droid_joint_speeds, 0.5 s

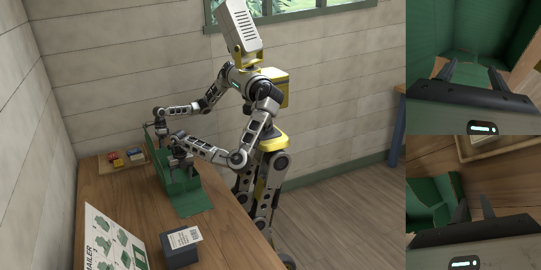R joints 27 30 -22 87 48 -91 14, 487 -242 61, 13 24 -96, 10 -97 -23, 32. L joints 42 27 -52 97 47 -100 -35, 447 135 87, 6 0 -100, -99 -10 -6, 71. Torso joints 463. Base. Camera 585 1304 892, -19 -87 -45, -96 27 -10

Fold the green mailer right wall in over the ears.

[-0.29, -0.14, 0.26, 0.41, 0.22, 0.24, 0.19, 0.53, 0.00, 0.00, 0.00, 0.00, 0.00, 0.00, 0.00, 0.33, 0.000, 0.000, 0.000, 0.000]
